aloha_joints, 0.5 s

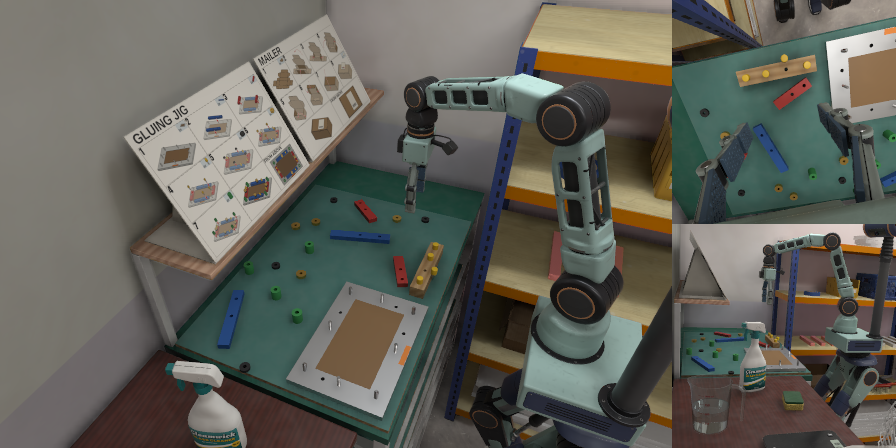R joints 19 15 -8 93 2 73 -31, 448 -203 279, -1 0 -100, -6 100 0, 89. Torso joints 367. Base. Camera 186 829 1010, 34 -71 -62, -91 -41 -3
[0.340, 0.254, -0.136, 1.624, 0.035, 1.275, -0.538, 0.65, 0.367, 0.000, 0.000, 0.000]

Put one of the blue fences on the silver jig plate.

[0.377, 0.578, -0.107, 1.394, 0.065, 1.173, -0.648, 0.34, 0.367, 0.000, 0.000, 0.000]
